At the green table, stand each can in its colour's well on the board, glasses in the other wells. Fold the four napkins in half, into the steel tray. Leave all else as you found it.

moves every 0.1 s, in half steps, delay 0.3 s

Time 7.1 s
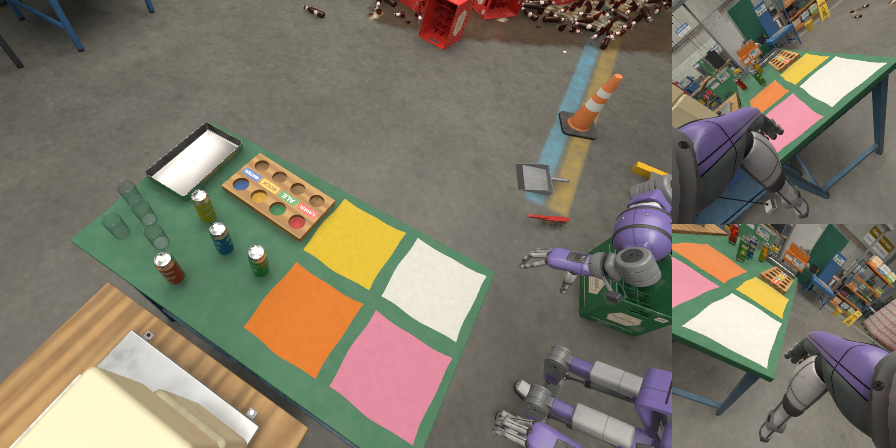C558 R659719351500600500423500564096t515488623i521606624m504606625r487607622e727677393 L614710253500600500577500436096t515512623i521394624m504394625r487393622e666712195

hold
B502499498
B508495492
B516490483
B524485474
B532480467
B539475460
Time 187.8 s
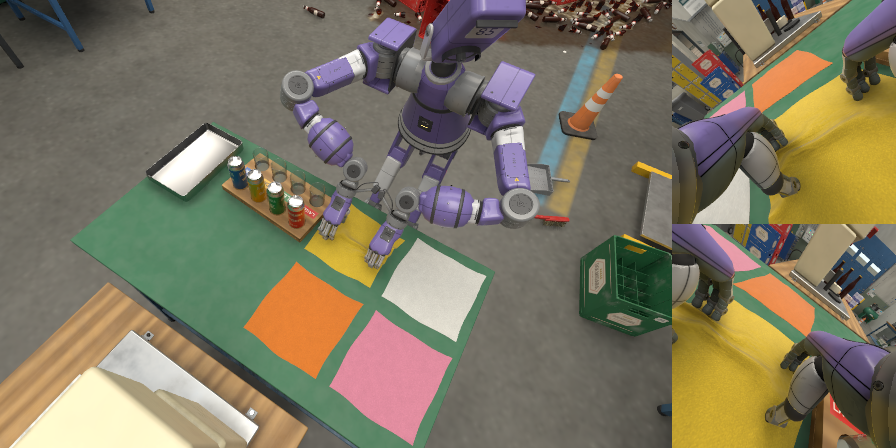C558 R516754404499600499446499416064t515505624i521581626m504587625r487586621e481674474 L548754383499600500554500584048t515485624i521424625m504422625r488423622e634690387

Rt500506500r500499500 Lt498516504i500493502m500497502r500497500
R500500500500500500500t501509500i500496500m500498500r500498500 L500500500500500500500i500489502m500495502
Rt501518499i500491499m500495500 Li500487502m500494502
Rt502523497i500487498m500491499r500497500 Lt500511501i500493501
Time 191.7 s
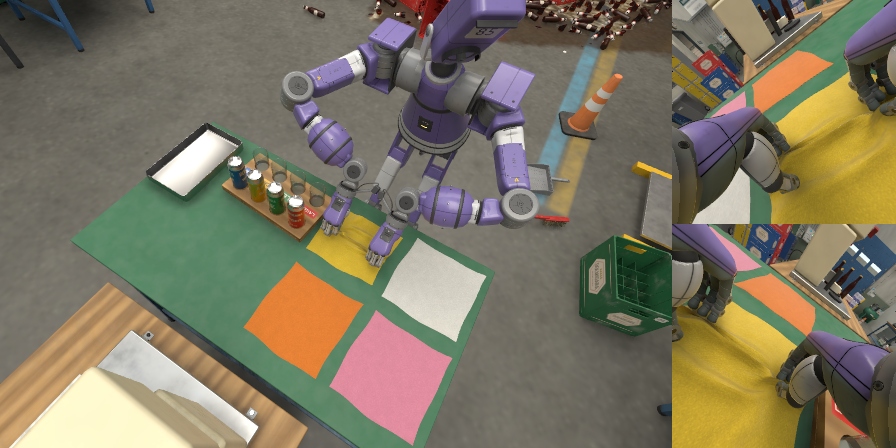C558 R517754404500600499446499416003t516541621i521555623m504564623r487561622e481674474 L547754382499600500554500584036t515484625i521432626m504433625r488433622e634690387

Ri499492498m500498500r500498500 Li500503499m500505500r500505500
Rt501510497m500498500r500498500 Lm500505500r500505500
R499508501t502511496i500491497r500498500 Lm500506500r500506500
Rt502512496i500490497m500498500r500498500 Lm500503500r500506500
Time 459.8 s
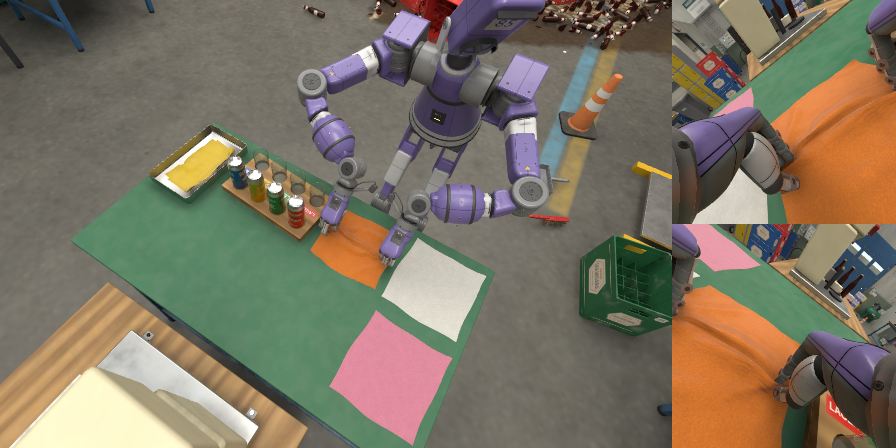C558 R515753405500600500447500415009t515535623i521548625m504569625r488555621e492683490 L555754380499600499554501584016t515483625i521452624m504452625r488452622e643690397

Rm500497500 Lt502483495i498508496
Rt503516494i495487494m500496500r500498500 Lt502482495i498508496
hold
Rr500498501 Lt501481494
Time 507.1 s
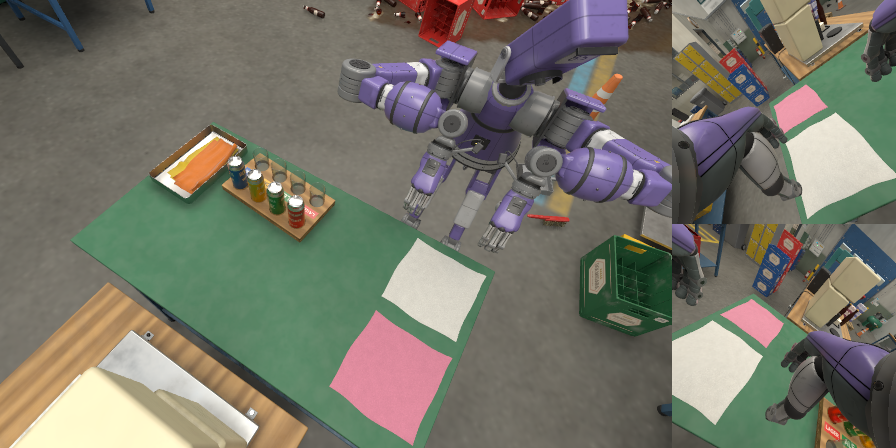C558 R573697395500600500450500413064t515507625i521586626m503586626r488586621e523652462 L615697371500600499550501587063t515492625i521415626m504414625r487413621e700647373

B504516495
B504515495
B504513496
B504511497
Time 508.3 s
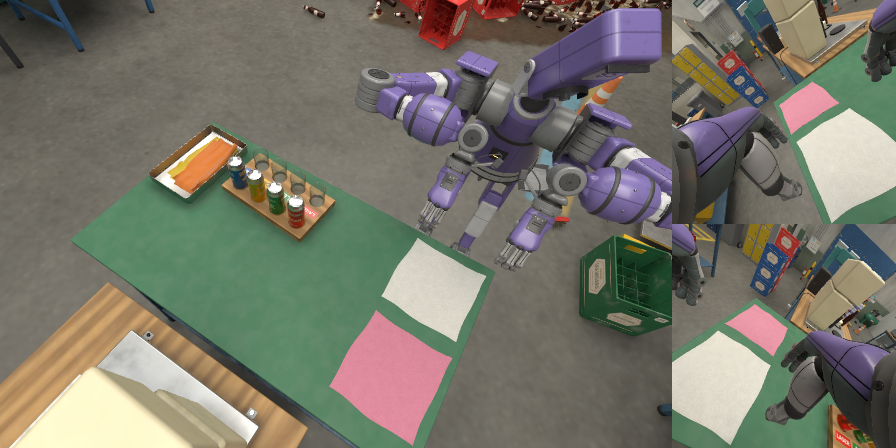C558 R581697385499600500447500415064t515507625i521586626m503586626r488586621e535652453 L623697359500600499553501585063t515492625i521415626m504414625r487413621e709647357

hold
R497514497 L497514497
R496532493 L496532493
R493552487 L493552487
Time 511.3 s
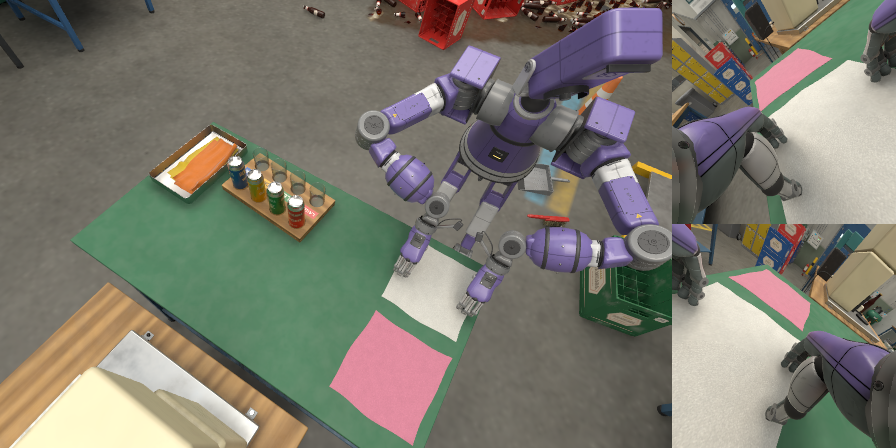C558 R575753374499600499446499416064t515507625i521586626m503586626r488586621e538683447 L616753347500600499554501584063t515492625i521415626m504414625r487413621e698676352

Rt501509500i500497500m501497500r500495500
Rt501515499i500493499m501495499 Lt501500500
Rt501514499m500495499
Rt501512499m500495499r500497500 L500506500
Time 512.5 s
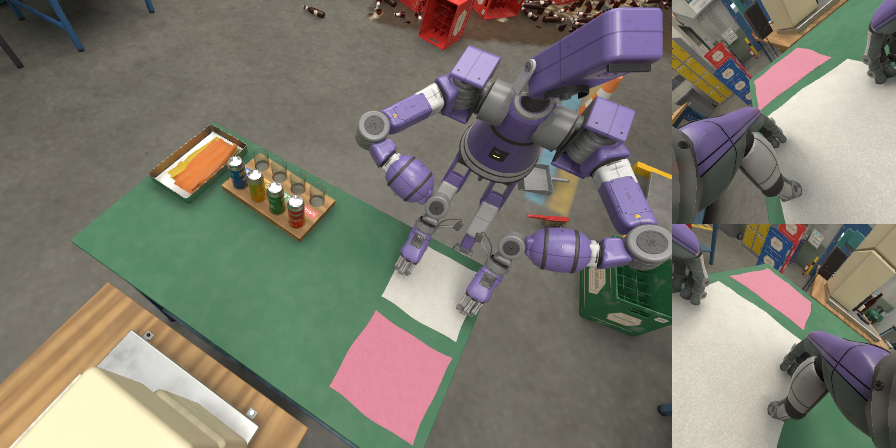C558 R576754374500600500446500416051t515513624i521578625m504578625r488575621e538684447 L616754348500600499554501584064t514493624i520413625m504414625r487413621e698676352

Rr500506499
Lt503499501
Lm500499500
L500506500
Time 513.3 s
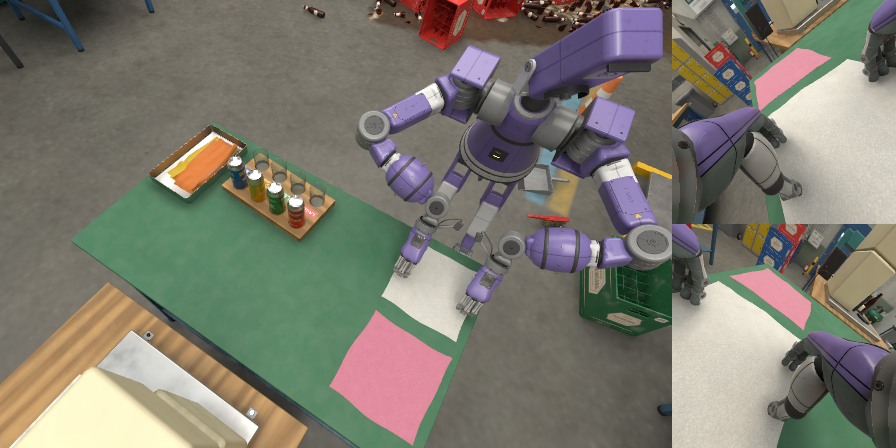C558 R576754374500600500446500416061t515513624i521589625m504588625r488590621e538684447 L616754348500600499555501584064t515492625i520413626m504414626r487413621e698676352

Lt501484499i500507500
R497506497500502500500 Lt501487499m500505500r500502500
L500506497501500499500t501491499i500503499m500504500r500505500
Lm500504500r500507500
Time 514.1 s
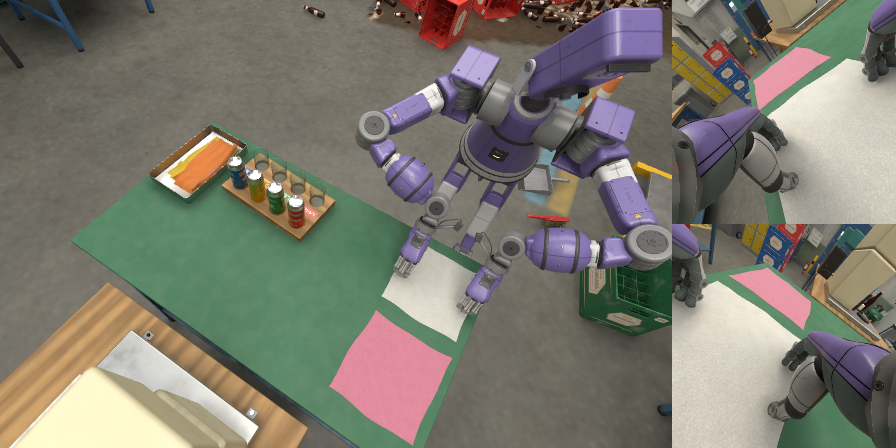C558 R576754374500600500446500416061t514512624i521589625m504588625r488590621e538684447 L616754348500600500555500584045t515481624i520420625m504421625r487424621e698676352

Lm500502500r500502500
hold
hold
L503508500
hold
R497506497
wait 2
R499506499
hold
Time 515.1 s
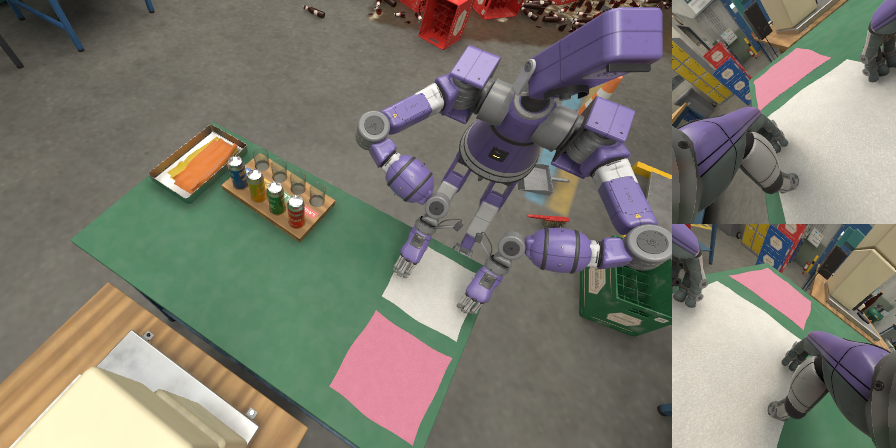C558 R576754374500600500446500416061t514513624i521589625m504588625r488590621e538684447 L616754347500600499555501584044t515482624i521421626m504424625r487429621e698676352

hold
Ri500491500m500494501r499491500
hold
Ri500491500r500492500
Ri500493500m500493500r500493500
Ri500493500r501493500
Ri500494500m500493500r500494500
Rm500493500r500496500
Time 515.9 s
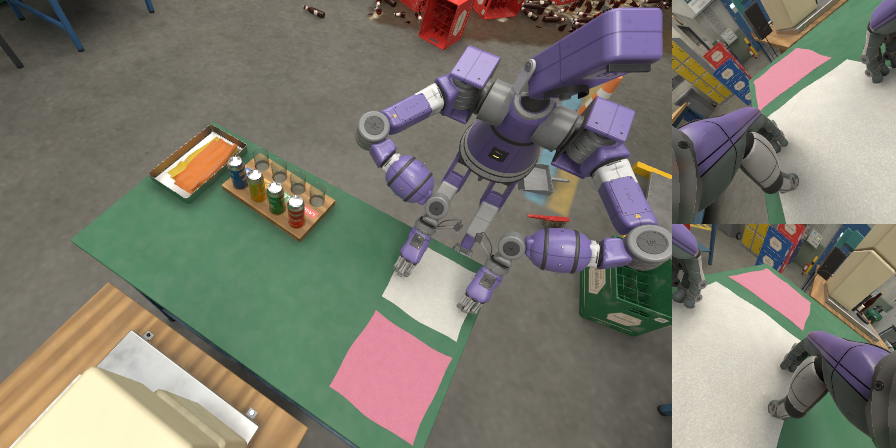C558 R575753374500600499446499416053t515514624i521580625m504586625r487581621e538684447 L616754347500600499555501584044t515482624i521421626m504424625r487429621e698676352

hold
Rm500493500
Rm500493500
hold
Rm500493500
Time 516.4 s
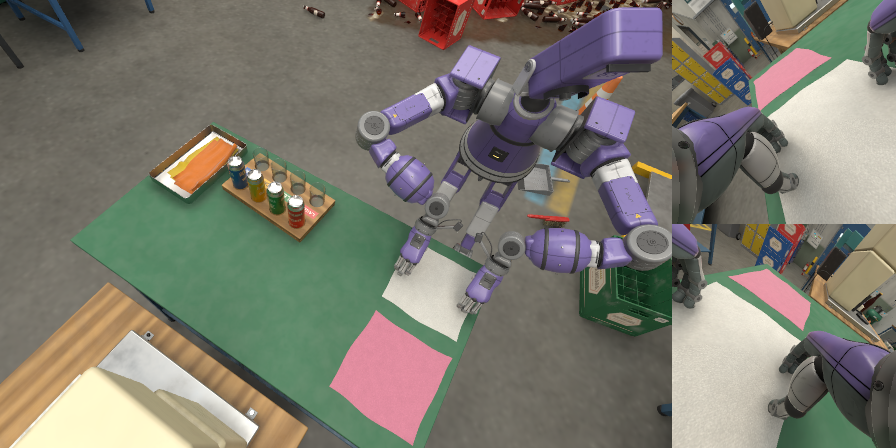C558 R575753373500600499446499416047t515515624i521573625m504582626r487573621e538684447 L616754347500600499555501584044t515482624i521421626m504424625r487429621e698676352

hold
Rm500493499 L501508501500498500500
Rm500492499
R501510504
L503510500
R500508503 L503508500
hold
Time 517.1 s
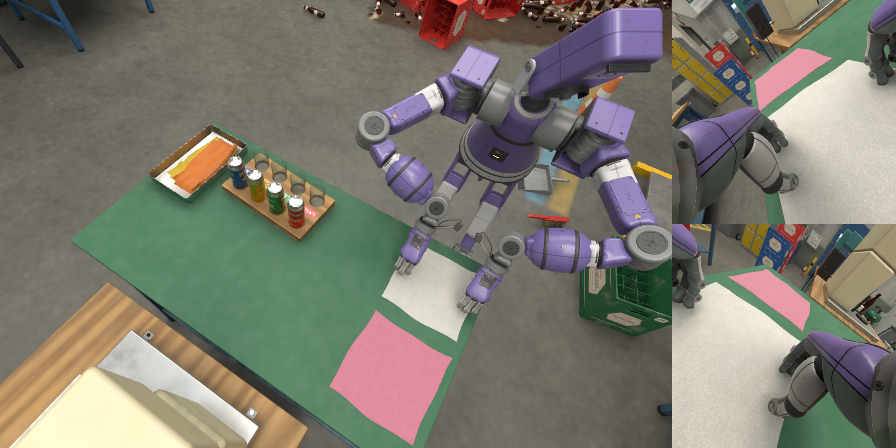C558 R575753373500600499446499416044t515517624i521573625m504578625r487573621e538684447 L616754347499600499554501584044t514482624i521421626m504424625r487429621e698676352

hold
Rt501508500i500495500m500494500r500495500
hold
hold
Ri500498500m500494500
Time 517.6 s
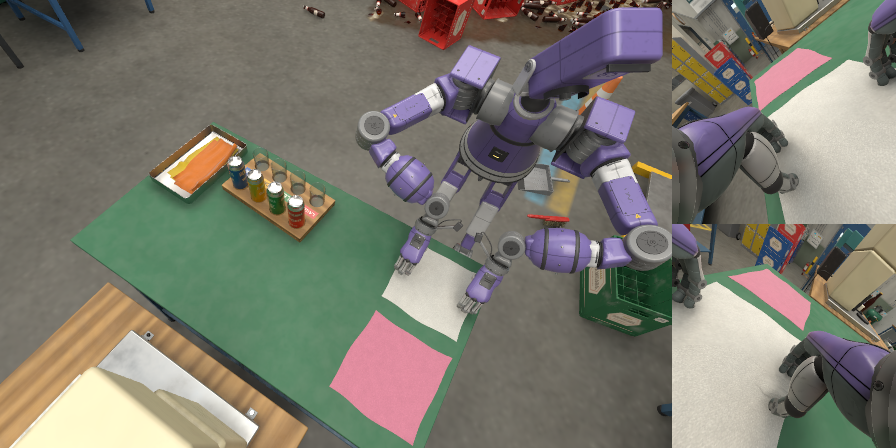C558 R575753374500600499446499416042t515517624i521573625m504576625r487573621e538684447 L616754347499600499554501584044t515482624i521421626m504424625r487429621e698676352

Rm500494500
Rm500494499
Rt500502500m500494499
hold
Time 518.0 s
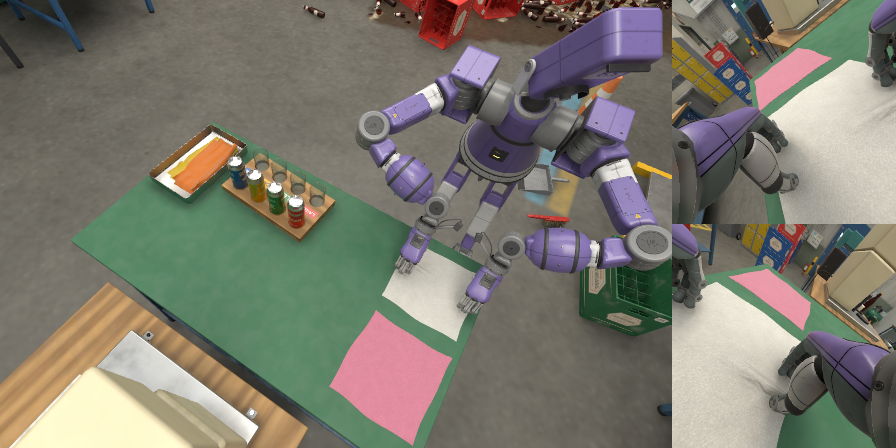C558 R575753374500600499446499416035t516521624i521568625m504574626r487568621e538684447 L616754347499600499554501584044t515482624i521421626m504424625r487429621e698676352

hold
hold
hold
Lt501495501i500507500m500505501r500503500
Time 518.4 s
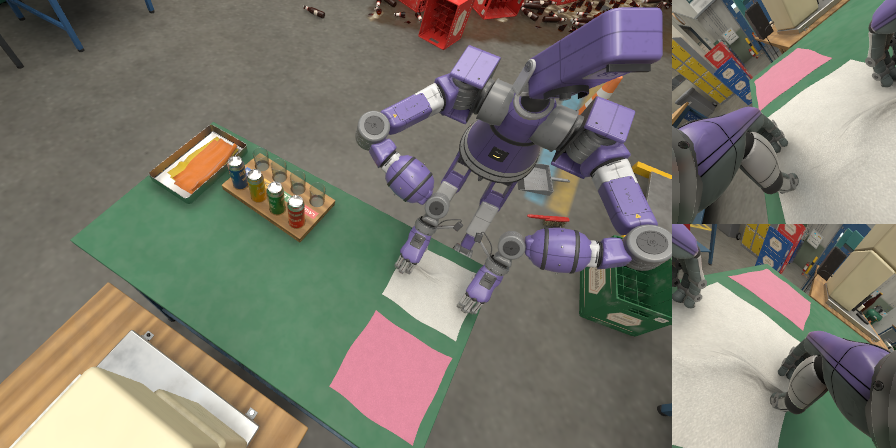C558 R575753374500600499446499416029t516525624i521567625m504570625r487568621e538684447 L616754347499600499554501584044t515482624i521421626m504424625r487429621e698676352

Lt502492501i501506500
Li501506500m500506500
Li500506500m500507500
Lm500507499
hold
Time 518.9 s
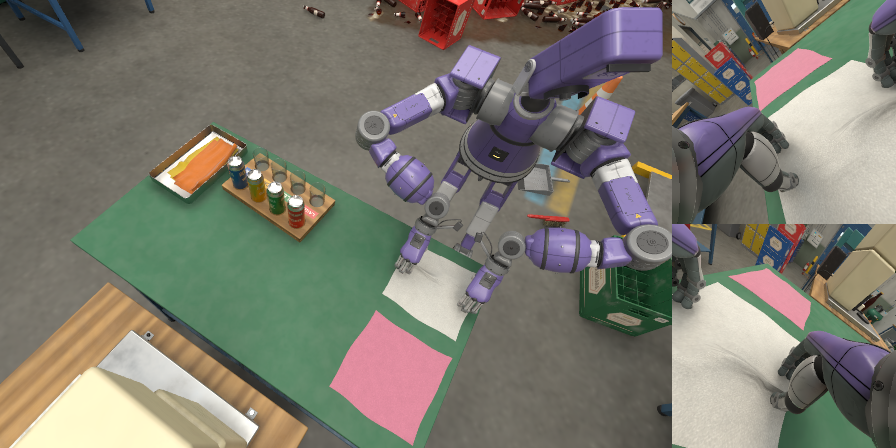C558 R575753374500600499446500416029t516525624i521567625m504570625r487568621e538684447 L616753347499600499554501584040t515481625i521427626m504425626r487431621e698676352

hold
Li500501500
hold
hold
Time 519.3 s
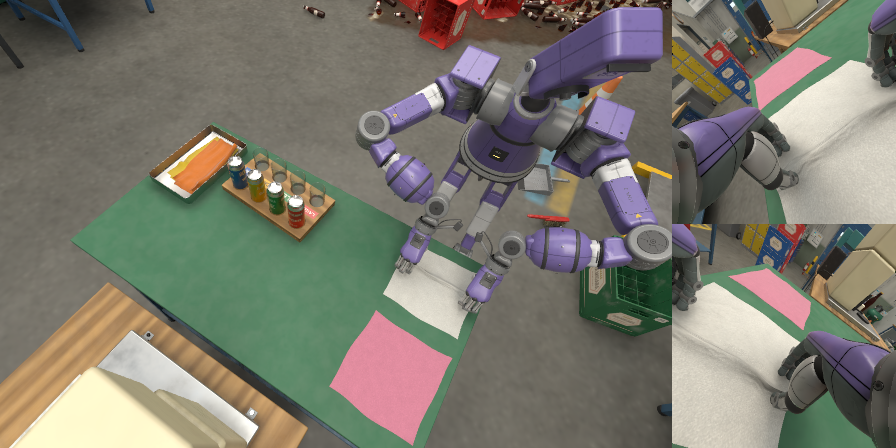C558 R575753374500600499446500416028t516525624i521567625m504569625r487568621e538684447 L616753348500600500554500584032t515479625i521432626m504432625r487432621e698676352

Lt499512499i500494500m500494500r501492501
hold
Li500494500m500494500r501492501
Lt499509500i500492501m500493501r500493500
Lt499510500i500492501m500493501r500493500
Li500492501m500493501r500494500
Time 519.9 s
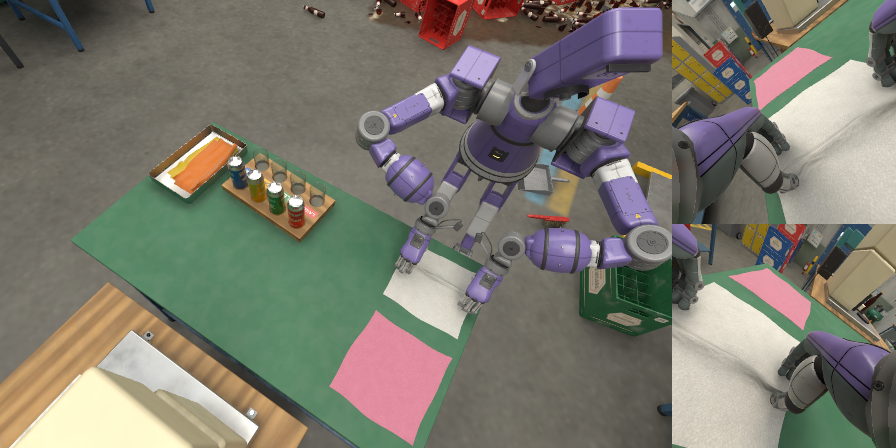C558 R575753374500600500446500416029t516525624i521567625m504569625r487568621e538684447 L616754347500600500554500584040t514484624i521430625m504429625r488425622e698676352

Lm500493501r500494499
Lt500501500i500492500m500493500
Lt501498500m500493500
L500508497t501497500i500492500m500493500
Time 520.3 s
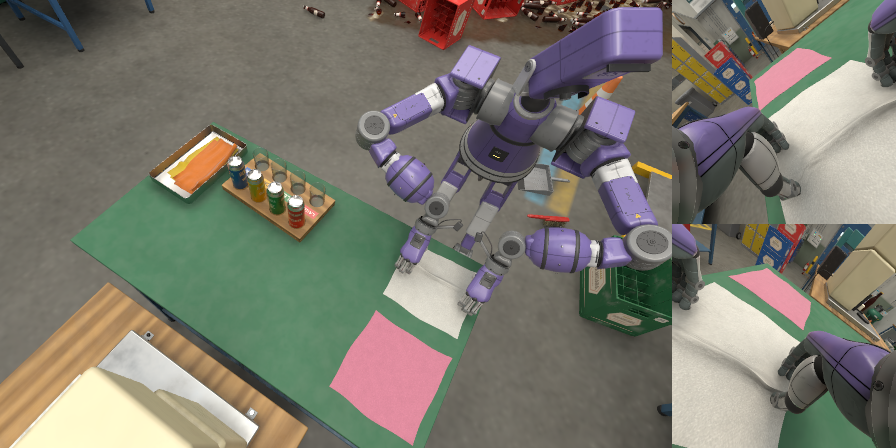C558 R575753374500600499446500416028t516525624i521567625m504569625r487568621e538684447 L616754348499600499554501584052t513493624i521428625m504424625r488417622e698676352

Lt501495500i500491500m500494500
Lt502493500i500491500
Lt502491501i500491501
Lt502490501
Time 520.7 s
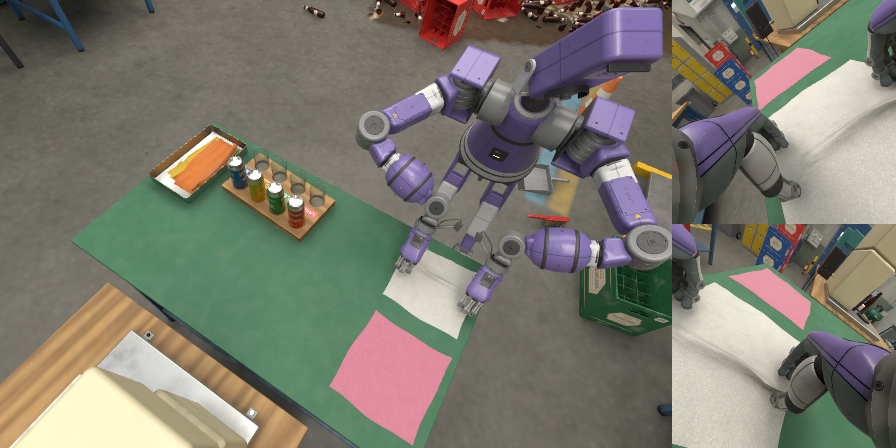C558 R575753374500600499446500416028t516525624i521567625m504569625r487568621e538684447 L616754348499600499554501584056t513493624i521424625m504419625r488414621e698676352

Rt499489500i500506500m500506500r500506500 Lt503489501
Rt498484500i500507500r501508501 Li501495500
Ri500507501m500507501r501508501
Ri500508501m500507501r500508500 Lt503492499
Ri500509501m500507501r500507500 Lt503493499
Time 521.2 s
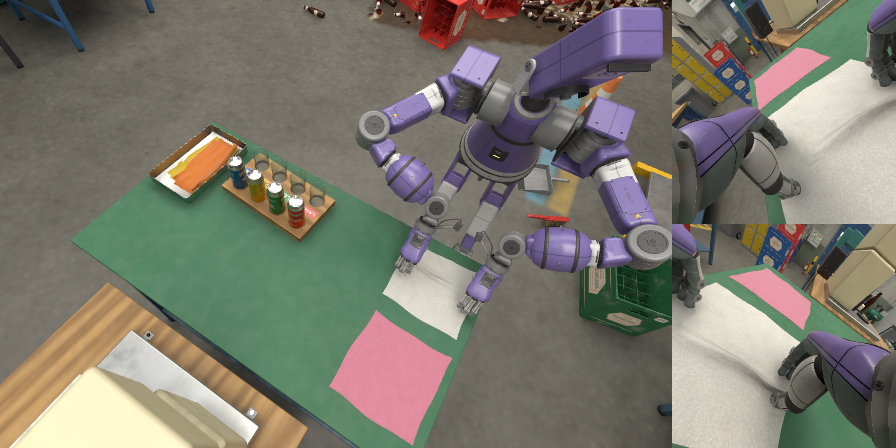C558 R575754374500600499446500416029t516525624i521568625m504569625r487569622e538684447 L616754348500600500554500584059t513491625i520419626m504415625r488414621e698676352

Rm500507500r500506500
Ri500509500m500507500r500506500 Lt503496499
Ri500509500m500507500 Lt503498499
Ri500509500m500506500 Lt503499499
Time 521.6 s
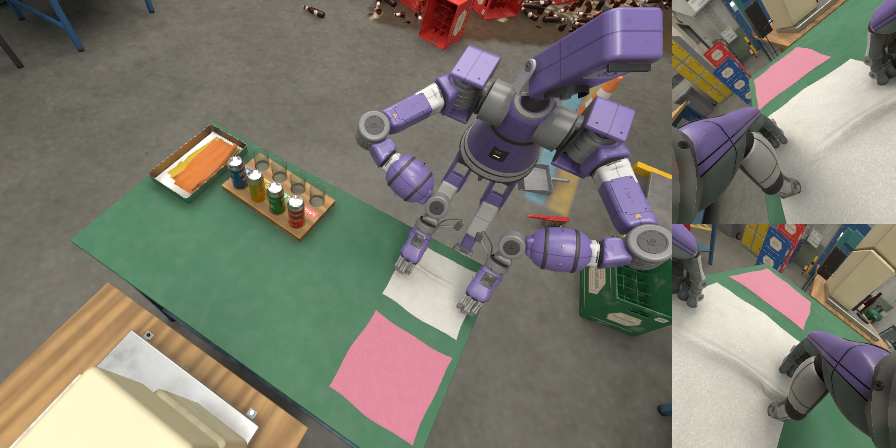C558 R576754374500600499446499416048t514511624i521573626m504575625r488580622e538684447 L616754348500600500554500584058t514489625i521417626m504415625r488414621e698676352

Ri501509500 Lt500501500
Ri501509500 Lt499502501
Ri502509500 Lt498502501
Ri501507500
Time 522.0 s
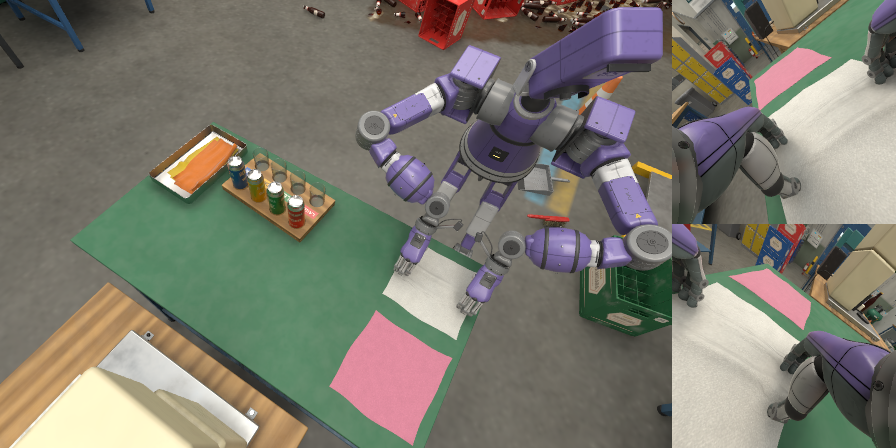C558 R576754374500600499446500416055t514510624i520578625m504582625r488586622e538684447 L616754348499600499554501584057t516488623i521418625m504415625r488414621e698676352

Ri500505500 Lt498504501
R499506499i500504500 Lt498505501
R497500497 L501502499t498507501
R496494496501500501500 L501498499t498508500
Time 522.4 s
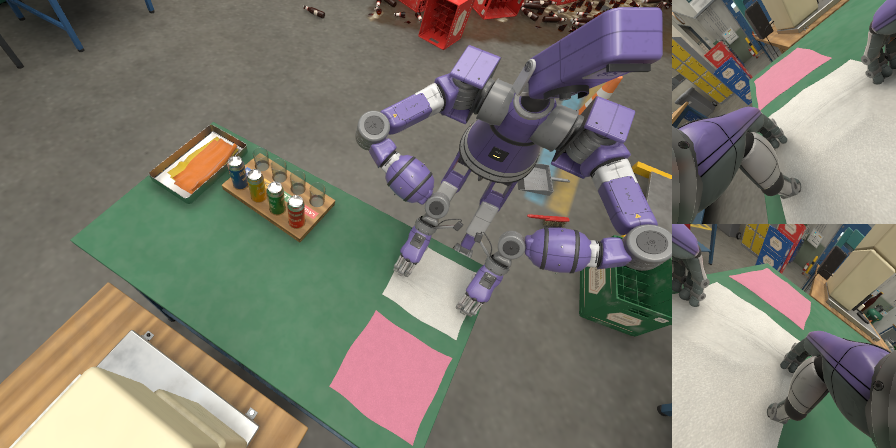C558 R576754374500600499446500416058t514510624i521582625m504584625r488586622e538684447 L616754348499600500554501584059t515489624i521415626m504415625r488414621e698676352

R494486492 L499488496t499504499
R494482489 L494480492t500498499
R490488484 L491486486t500495500
R491496486 L493498487t500496500
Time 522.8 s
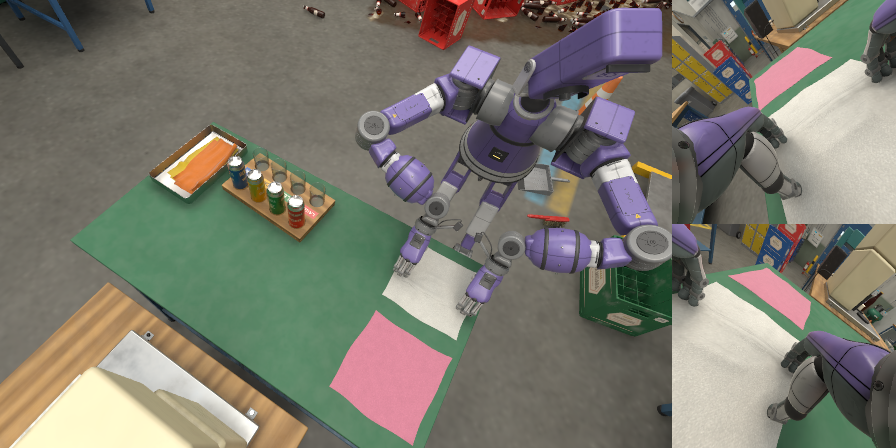C558 R575753374500600500446500416061t514510624i521585625m504585625r488586622e538683447 L616754347500600500554500584064t514494625i521415626m504415625r488414621e698676352

hold
hold
Li500503500m500502501r500503500
L500500500t501495500i500507500m500506501r500507500
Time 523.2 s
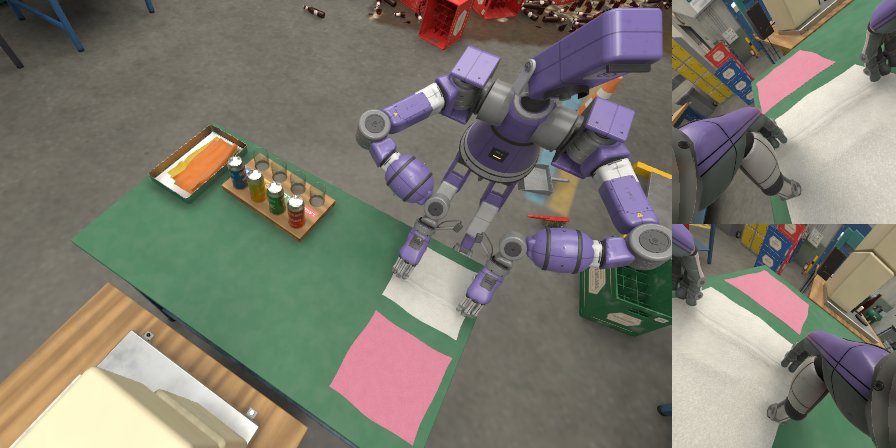C558 R573751371500600500446500416061t514510624i521586625m504585625r488586622e538682446 L614751345500600500554501584062t514491625i521415626m504415625r488414621e698675352

Li500506500m500506500
hold
hold
hold
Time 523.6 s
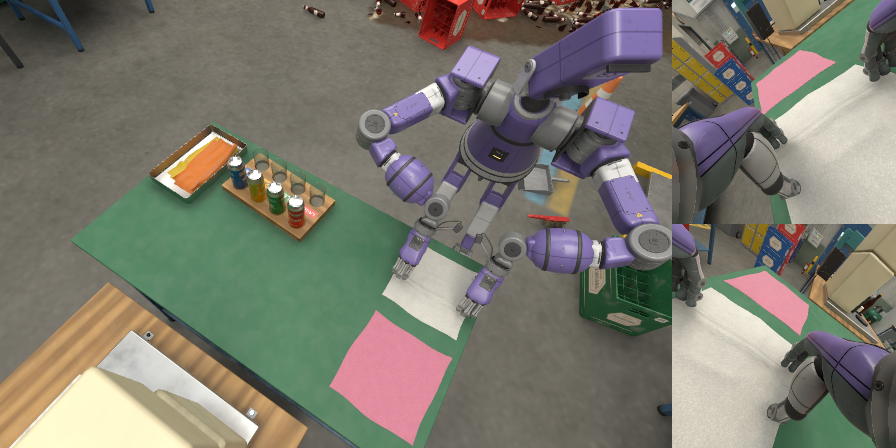C558 R573750371500600500446500416061t514510624i521586625m504585625r488586622e538682446 L614751345500600499554501584058t514490625i521417626m504417626r488417621e698675352

hold
hold
hold
Rt501505500i500493500m500494500r500494500
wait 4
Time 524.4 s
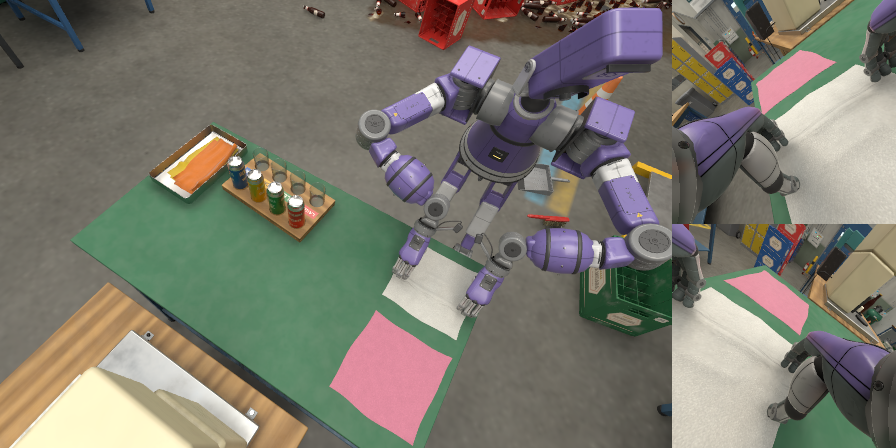C558 R573751371500600500446500416056t514511624i521582625m504582625r488583622e538682446 L614751345500600499554501584050t514486625i521421626m504421625r488421621e698675352

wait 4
R499504499 L499504499
R499510496 L499510499
R499512496 L499512499
R499510496 L497510497
R499506499
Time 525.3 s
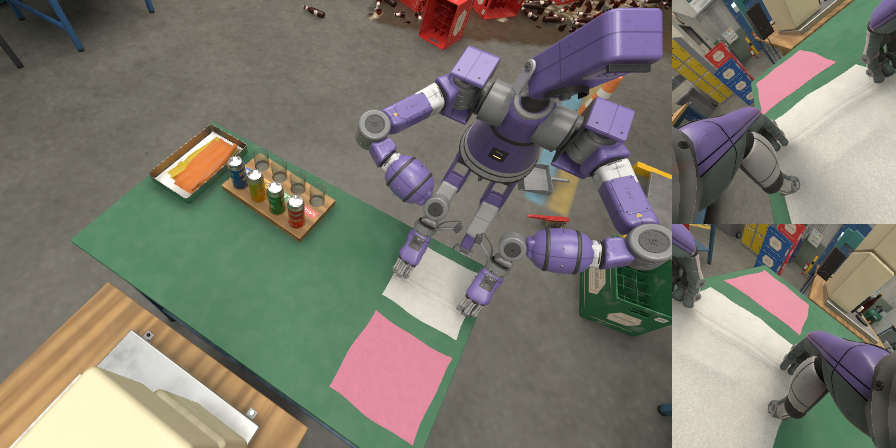C558 R573751371500600500446500416050t515514624i521579625m504579625r488580622e538682446 L614751345500600499554501584050t514486625i521421626m504421625r488421621e697675352

L500502500
hold
hold
hold
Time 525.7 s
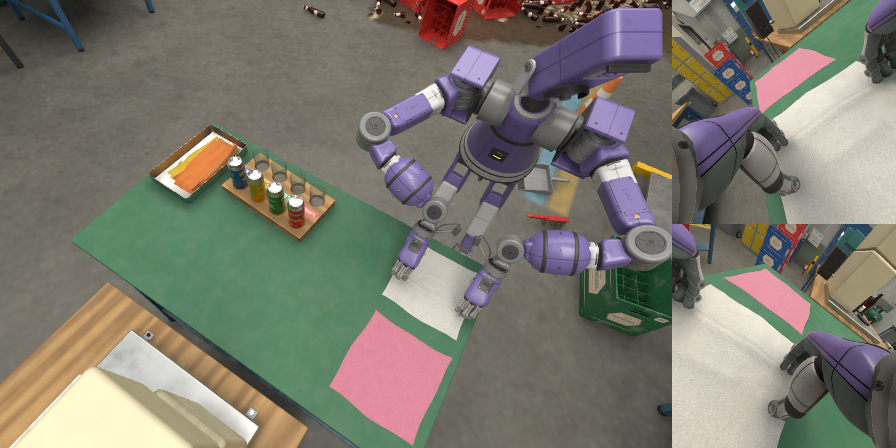C558 R573753370500600500446500416050t515514624i521579625m504579625r488580622e538683446 L614753344500600499554501584050t514486625i521421626m504421625r488421621e697676352

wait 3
R500504500 L500502500
R500506500 L500506500
R500508500 L500508500
R500508500 L500508500
L500510500
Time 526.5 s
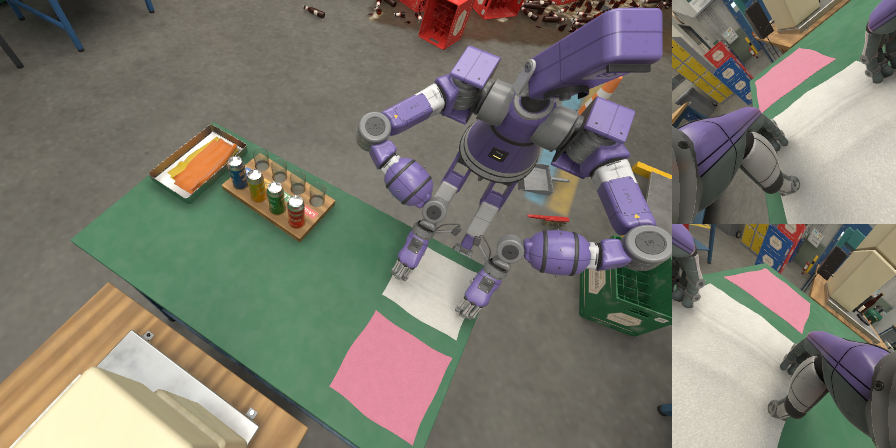C558 R573753370500600500446500416050t515514624i521579625m504579625r488580622e538683446 L614753344500600499554501584050t514486625i521421626m504421625r488421621e697676352

Lt501499499
L500508500t502498499
hold
Ri500501500 Lt501499500
Lt500500501
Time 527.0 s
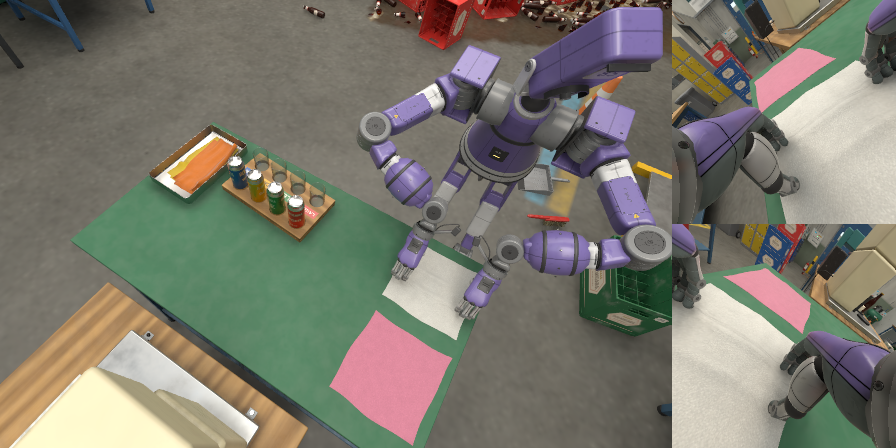C558 R573754370500600500446500416050t515514624i521579625m504579625r488580622e539683446 L614754344500600500554501584050t514486624i521421626m504421625r488421621e697677352

Ri500502501
Ri500501500
Lt500501501
hold
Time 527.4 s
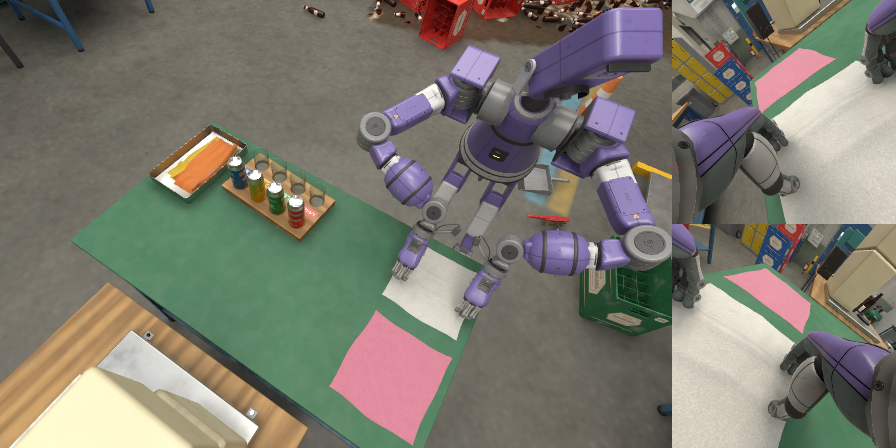C558 R573754370500600500446500416050t515514624i521579625m504579625r488580622e539683446 L614754344499600499554501584049t515485624i521421626m504421625r488421621e697677352

L500508500501500499500t500502501
hold
L503508500t501503500
hold
Lt501504499
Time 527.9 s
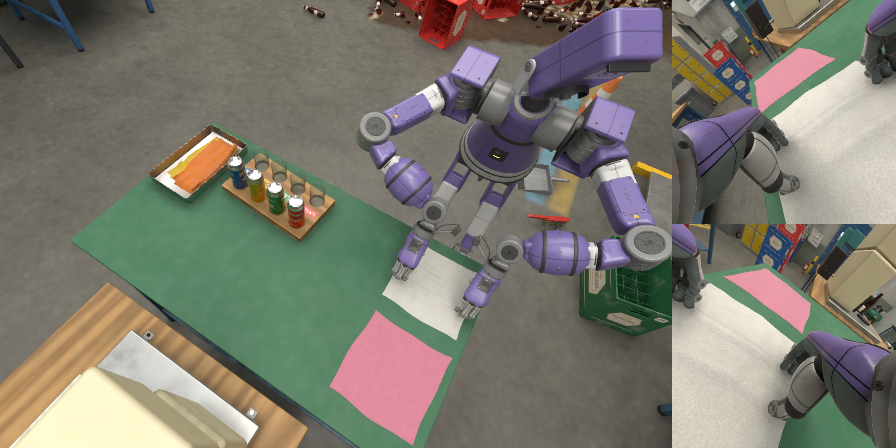C558 R573754370500600500446500416050t515514624i521579625m504579625r488580622e539683446 L614754344500600500554500584049t514485625i521421626m504421625r488421621e696677352

Lt501504498
Lt501503499
Lt500499500
Rt501507501i500494501m500495501r500493500
Rt502512501i501496501r499493500
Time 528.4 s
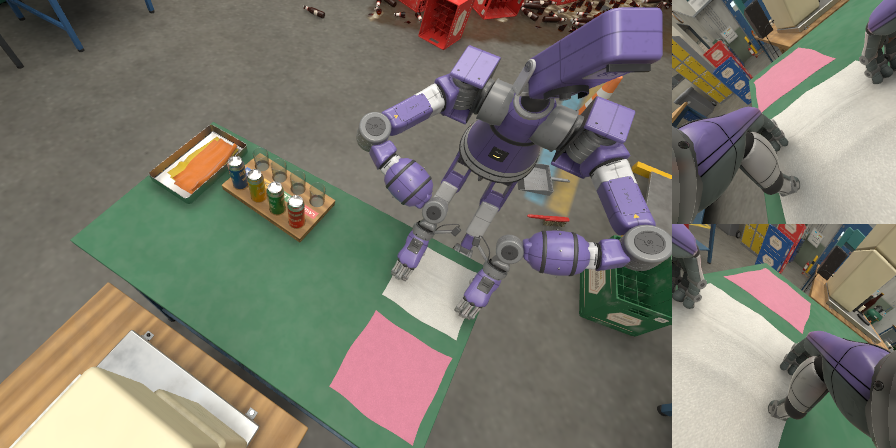C558 R573754370500600500446500416050t515514624i521579625m504579625r488580622e539683446 L614754344500600500554500584051t515487624i521421626m504421625r488421621e696677352

Rt502513500i501496501r499493500
Ri500494500m500494500r500493500
Ri500493500m500494500r500493499
Rm500494500
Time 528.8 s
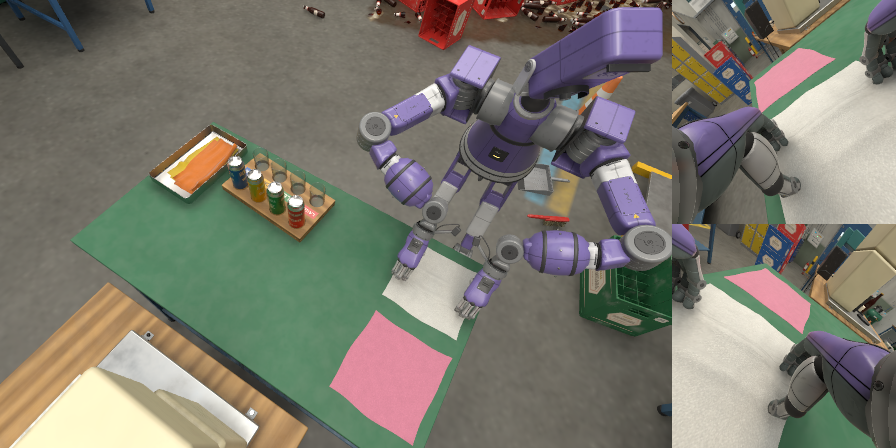C558 R573753370500600500446500416048t515514625i521576626m504578626r488575622e539683446 L614754344500600500554501584051t515487624i521421626m504421625r488421621e696677352

Ri499491499m500494500
Ri499492498m500494499
hold
Ri500496499
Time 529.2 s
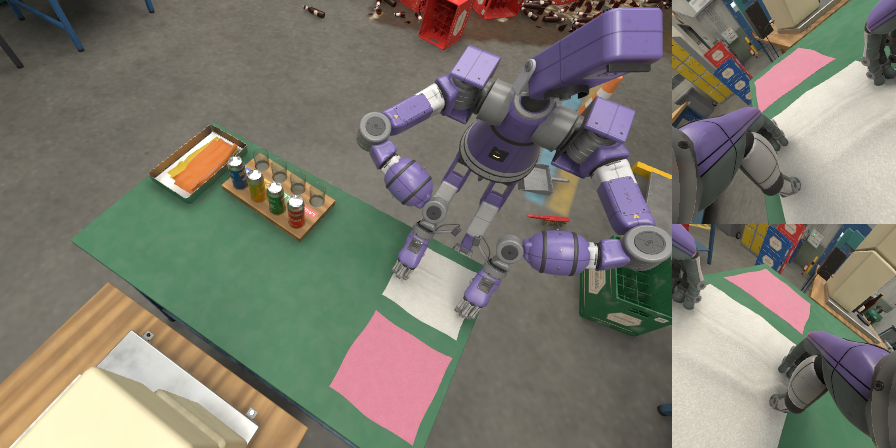C558 R573753369499600499446499416033t516524625i522573627m504572626r487567621e539683446 L614754344500600500554500584051t515487624i521421626m504421625r488421621e697677352

hold
hold
hold
Lt501487500i500505500m499505501r499505501
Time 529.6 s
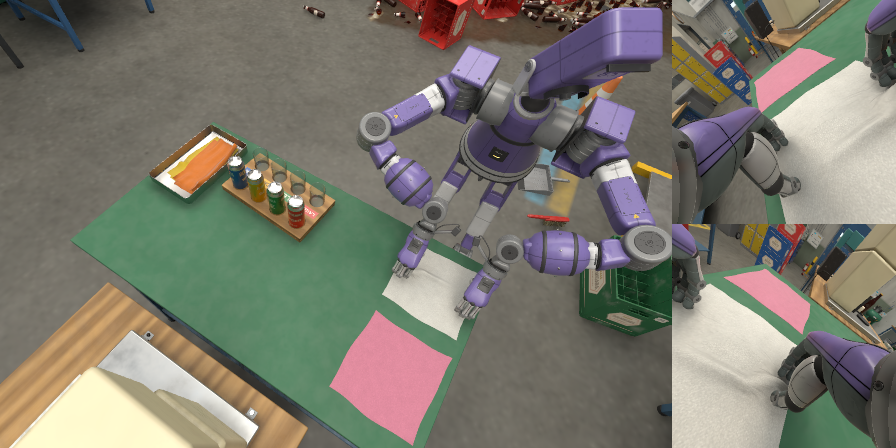C558 R573754370499600500446499416024t517527624i521565625m504568625r487567621e539683446 L614754344500600500554500584051t515487624i521421626m504421625r488421621e697677352

hold
Li500506500r499506501
Lt500493500i500505500m500506500r500506500
Li500505500m500506500r500507499
Li500506500r501506499
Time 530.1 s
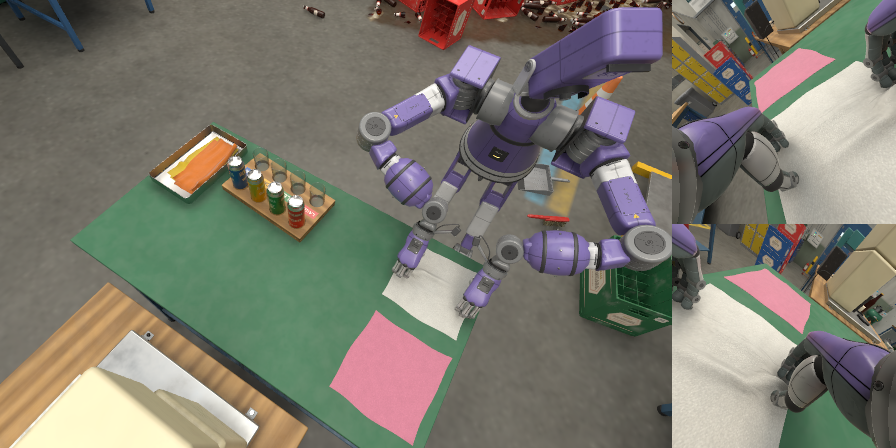C558 R573754370500600500446500416024t517527624i521564625m504568625r487567621e539683446 L613754344500600499554501584039t516478624i521425626m504422626r487425622e696677352

Lt500499500i500505500m500506500
Lm500507500
hold
Li500501500
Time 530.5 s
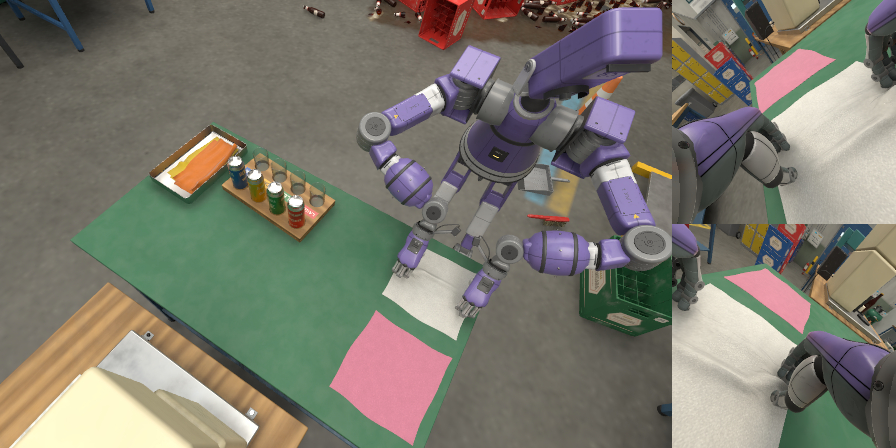C558 R573754370500600500446500416024t517527624i521564625m504568625r487567621e539683446 L613753344499600499554501584031t516473624i521431626m504423626r487432621e696677352

Lm500507499
Lm500507499
Lt499510500i500495500m500507499
Lt498514500i500496500m500507499
Li500495500
Li500495500m500507499
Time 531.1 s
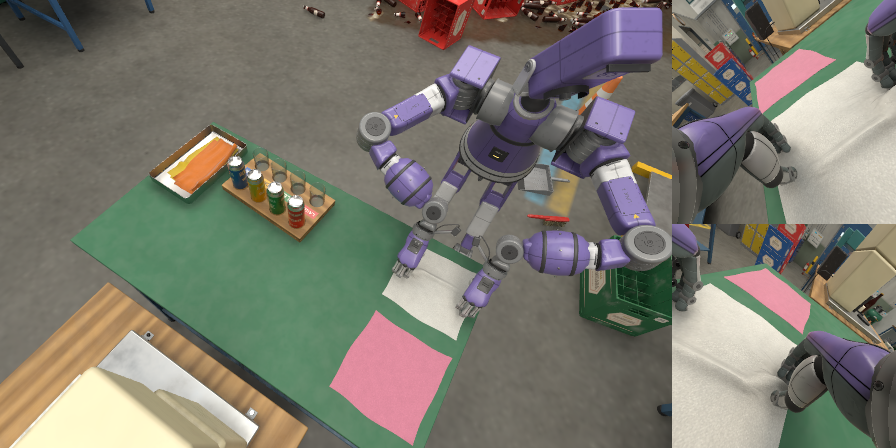C558 R573754370500600500446500416024t517527624i521564625m504568625r487567621e539683446 L613753344499600499554501584028t516473624i521434626m504425626r488433621e696677352

Li500494500
Lm500507499
hold
hold
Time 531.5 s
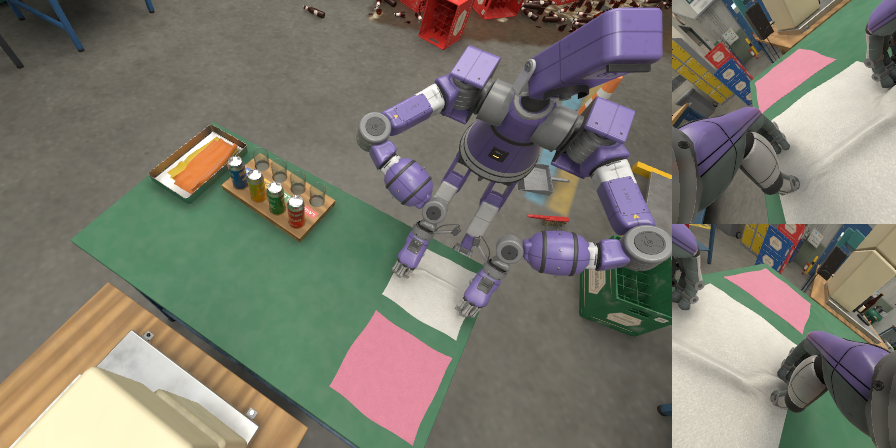C558 R573754370500600500446500416024t517527624i521564625m504568625r487567621e539683446 L613754344500600499554501584044t514486624i521428626m504426626r488433621e696677352

L503508503
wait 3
L504508504500500500500m500505500
L504510504
L503510503
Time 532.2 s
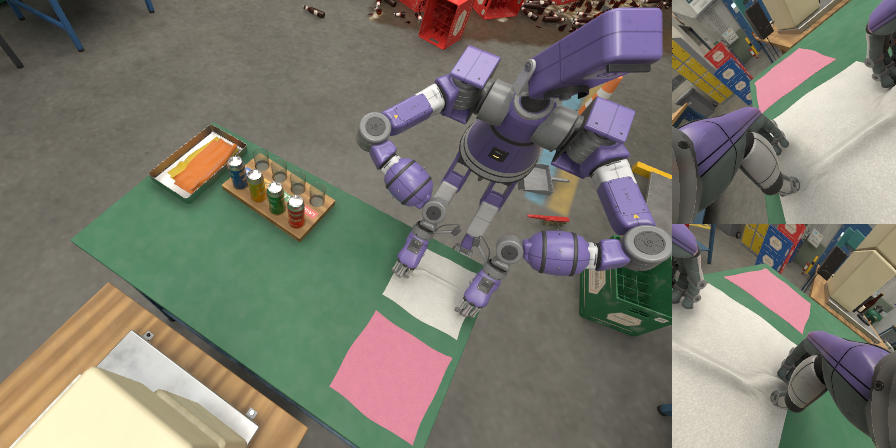C558 R573754370500600500446500416024t516527624i521564625m504568625r487567621e539683446 L613754344500600499554501584045t514487624i521424626m504429626r488433621e696677352

hold
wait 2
Lt501500500
Lt501501500
hold
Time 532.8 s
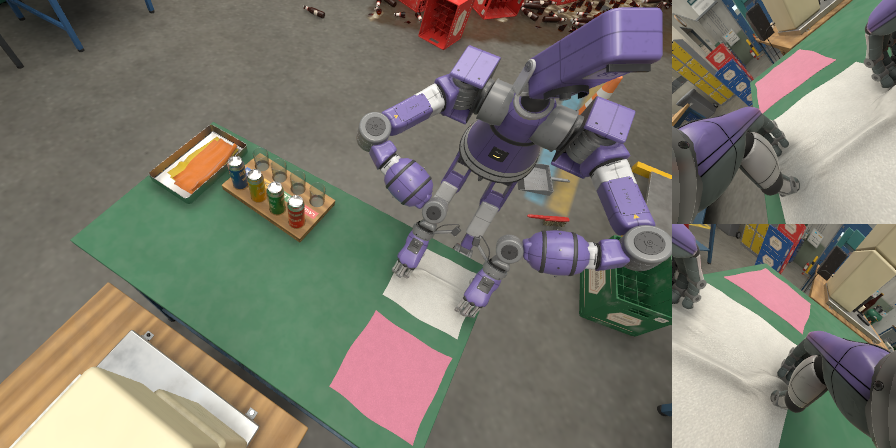C558 R573754370500600500446500416024t516527624i521564625m504567625r487567621e539683446 L613754344499600498554502584045t514487624i521424626m504431626r488433621e697677352

hold
Rt498503500i500497500m500495500r501496500 Lt501493500i500506500m500502499r500504500
R500506503 L504508504
R500504503m500495500r500496500 L504506504500500500500i500506499r500504500
Rt499504500i500497500m500494499r500496500 Lt501494500i500506500r500504500
Rt499504500i500497500r500496500 Lt501494500i500505500r500504500
Ri500497501m500495500r500496500 Lt501493500i500504500r500504500
Rt500505500i500497500m500496500r500496500 L500506497t501493500i500506500r500505500
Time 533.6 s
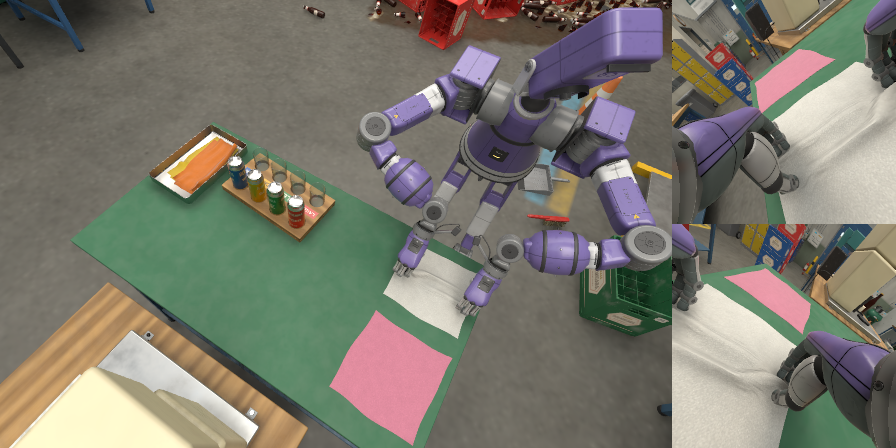C558 R573753370500600500446500416019t515529624i521561625m504564626r488562621e539683446 L614754345499600498554502584037t514484624i521430625m504432625r488437621e697677352

Rt500505500i500496500m500496500r500496500 L500504497t501492500
Rt500506500i500494500m500495500r500496500 Lt501496500i500505500r500505500
Rt500502499m500495500r500496500 Li500506499r500505500
Ri500495500m500495500r500496500 L500506500i500506499r500505500
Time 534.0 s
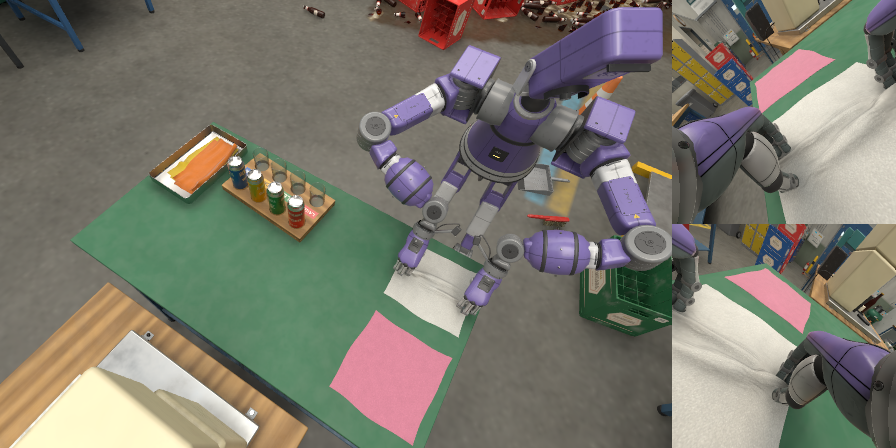C558 R573753370500600500446500416012t515531625i521558625m504558625r488557621e539683446 L614753345499600498554502584032t514481625i521436626m504432625r488443621e697677352

R497504497i500494499m500495500r500495500 Li500505500r500505500
Ri500494499m500495500r500495500 Li500504500r500505500
Rm500495500r500495500 Li500504500
Rt500510498i499496499m500499499 Li500505500
